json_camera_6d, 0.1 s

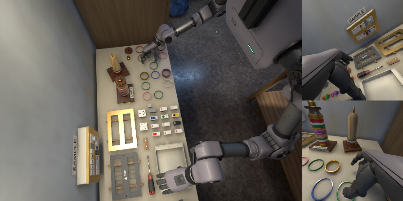R -15 -269 1188, 2 77 64, -100 -2 7, 47, tips 15 4 123, 24 88 125, 5 44 74, -11 40 66, -27 38 59. L 88 317 739, 0 36 93, 95 -28 10, 96, tips 15 12 123, 26 -105 124, 5 -106 125, -16 -106 122, -40 -102 103. Base. Camera 1062, 0 -36 -93
{"right": {"position": [-0.015, -0.269, 1.188], "rotation": [-0.065, 0.640, -0.766, -0.998, -0.023, 0.066], "gripper": 0.047, "thumb": [0.015, 0.004, 0.123], "index": [0.024, 0.088, 0.125], "middle": [0.005, 0.044, 0.074], "ring": [-0.011, 0.040, 0.066], "little": [-0.027, 0.038, 0.059]}, "left": {"position": [0.088, 0.317, 0.739], "rotation": [-0.302, -0.890, 0.342, 0.953, -0.283, 0.105], "gripper": 0.096, "thumb": [0.015, 0.012, 0.123], "index": [0.026, -0.105, 0.124], "middle": [0.005, -0.106, 0.125], "ring": [-0.016, -0.106, 0.122], "little": [-0.040, -0.102, 0.103]}, "base": [0.000, 0.000, 0.000]}

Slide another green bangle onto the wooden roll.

{"right": {"position": [0.015, -0.265, 1.202], "rotation": [-0.003, 0.655, -0.755, -0.998, 0.041, 0.040], "gripper": 0.047, "thumb": [0.015, 0.004, 0.123], "index": [0.024, 0.088, 0.125], "middle": [0.005, 0.044, 0.074], "ring": [-0.011, 0.040, 0.066], "little": [-0.027, 0.038, 0.059]}, "left": {"position": [0.088, 0.317, 0.739], "rotation": [-0.302, -0.890, 0.343, 0.953, -0.283, 0.106], "gripper": 0.096, "thumb": [0.015, 0.012, 0.123], "index": [0.026, -0.105, 0.124], "middle": [0.005, -0.106, 0.125], "ring": [-0.016, -0.106, 0.122], "little": [-0.040, -0.102, 0.103]}, "base": [0.000, 0.000, 0.000]}
